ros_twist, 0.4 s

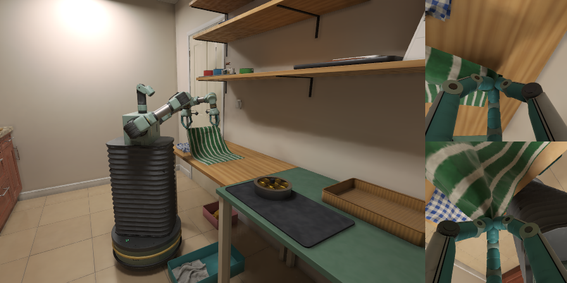R 304 217 231, 0 0 -100, -64 -77 0, 3, tips 0 -13 142, 7 -1 145, -8 -2 145. L 539 375 230, 16 5 -99, 16 98 8, 3, tips 0 6 146, 10 -6 141, -7 -8 146. Base. Camera 632 -1552 546, -6 97 -24, 100 7 1

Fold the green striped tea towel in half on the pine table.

right_twist: {linear: {x: 0.026, y: -0.024, z: -0.017}, angular: {x: 0.00, y: 0.00, z: 0.00}}
right_gripper: {position: 0.017}
right_thumb: {thumb_x: 0.000, thumb_y: 0.000, thumb_z: 0.000}
right_index: {index_x: 0.000, index_y: 0.000, index_z: 0.000}
right_middle: {middle_x: 0.000, middle_y: 0.000, middle_z: 0.000}
left_twist: {linear: {x: 0.028, y: -0.025, z: -0.015}, angular: {x: 0.00, y: 0.00, z: 0.00}}
left_gripper: {position: 0.015}
left_thumb: {thumb_x: 0.000, thumb_y: 0.000, thumb_z: 0.000}
left_index: {index_x: 0.000, index_y: 0.000, index_z: 0.000}
left_middle: {middle_x: 0.000, middle_y: 0.000, middle_z: 0.000}
cmd_vel: {linear: {x: 0.000, y: 0.000}, angular: {z: 0.000}}
